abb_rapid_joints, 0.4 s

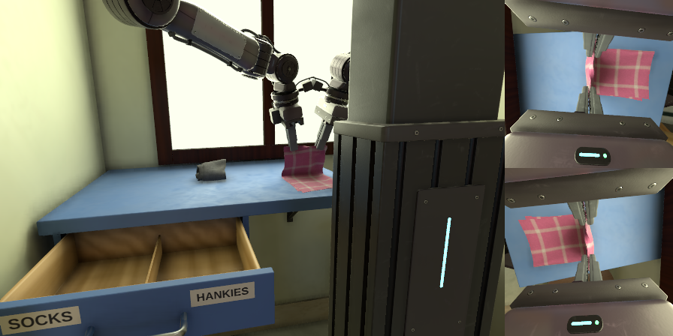R joints 14 40 -65 103 -30 -49 9, 340 -70 833, 24 22 -94, 97 -1 25, 3. L joints -1 23 -49 99 -22 -59 -18, 343 7 834, 24 -22 -94, -97 1 -25, 2. Torso joints 894. Base. Camera -420 251 941, 96 -16 -21, -17 -98 -3
T_ROB_R: MoveAbsJ [14.4,40.3,-64.9,103.2,-30.5,-48.6,8.5], vmax, fine, tool0;
T_ROB_R: g_MoveTo 2.8;
T_ROB_L: MoveAbsJ [-0.8,23.1,-48.5,98.9,-22.1,-59.4,-17.5], vmax, fine, tool0;
T_ROB_L: g_MoveTo 2.2;
Set_torso [894.4];
Set_base [0.0,0.0,0.0];

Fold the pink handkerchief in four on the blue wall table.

T_ROB_R: MoveAbsJ [11.4,45.4,-85.5,108.2,11.9,-48.7,-13.1], vmax, fine, tool0;
T_ROB_R: g_MoveTo 1.2;
T_ROB_L: MoveAbsJ [2.0,32.9,-75.5,103.3,16.1,-52.7,-28.7], vmax, fine, tool0;
T_ROB_L: g_MoveTo 1.9;
Set_base [0.1,0.0,0.0];
